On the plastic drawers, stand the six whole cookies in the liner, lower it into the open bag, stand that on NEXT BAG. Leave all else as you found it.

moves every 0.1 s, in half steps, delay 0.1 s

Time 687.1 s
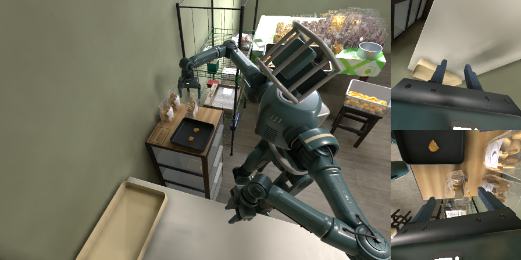C548 R476708505500600500402500518100e538660549 L515708327458591493516500401042e601667290

R508500511500502500500 B501500506
R506500508 B501500505
R505500504
hold
hold
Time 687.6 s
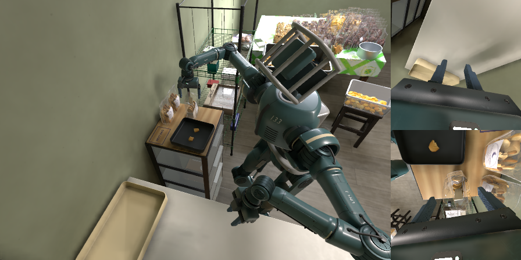C548 R476708505500600500402500518100e536663549 L517708325458591492518500402042e604667290

hold
R500516500
R499534498
R499546498
R500550500e501520504
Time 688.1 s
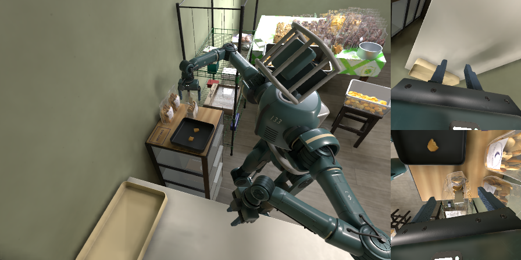C548 R476713505500600500402500518100e537664549 L517708325458591492518500402042e603667290

R500544500e500520503
R500534500500500500460
R500516500500500500460
R502504499500500500460
R502500499500500500460
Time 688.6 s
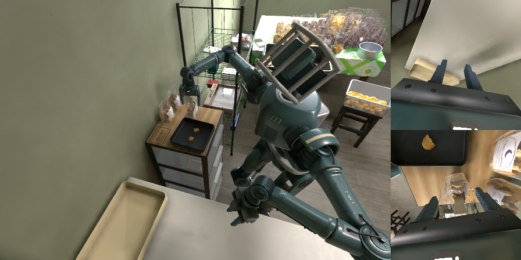C548 R476721505500600500402500518085e537667549 L517708325458591492518500402042e603667290

R500500500500500500460
R500500500500500500490
R500500500500500500490
R500500500500500500490
R500500500500500500490
